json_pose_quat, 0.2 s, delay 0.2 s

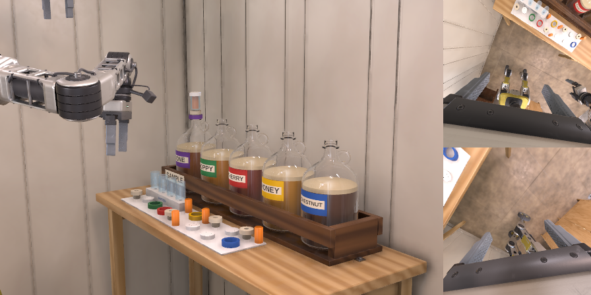R 297 -358 325, -11 -3 -99, -78 -62 11, 110. L 427 72 670, 0 0 -100, 0 -100 0, 110. Base. Camera -583 -1514 589, 73 66 -18, 67 -74 -1
{"right": {"position": [0.297, -0.358, 0.325], "rotation": [0.040, 0.899, -0.433, -0.043], "gripper": 0.110}, "left": {"position": [0.427, 0.072, 0.670], "rotation": [0.000, -1.000, 0.000, 0.000], "gripper": 0.110}, "base": [0.000, 0.000, 0.000]}

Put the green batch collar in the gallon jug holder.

{"right": {"position": [0.300, -0.289, 0.293], "rotation": [0.010, 0.916, -0.401, -0.012]}, "left": {"position": [0.427, 0.072, 0.671]}}
